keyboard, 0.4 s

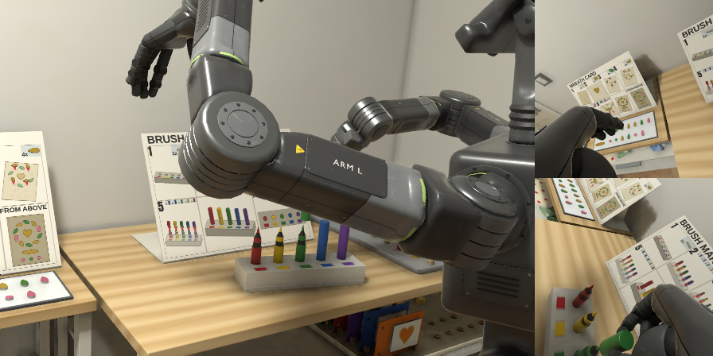R 112 371 1255, -3 100 2, -96 -3 28, 8, tips 15 30 124, 16 60 125, 7 45 63, -10 43 56, -22 42 51. L -134 127 975, 0 100 0, 81 0 -58, 96, tips 15 12 123, 21 -106 124, 4 -106 125, -13 -107 122, -28 -104 102. Base. Camera 543, 2 25 97, 100 -8 0

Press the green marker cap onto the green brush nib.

R> a3 f4 s4 x8
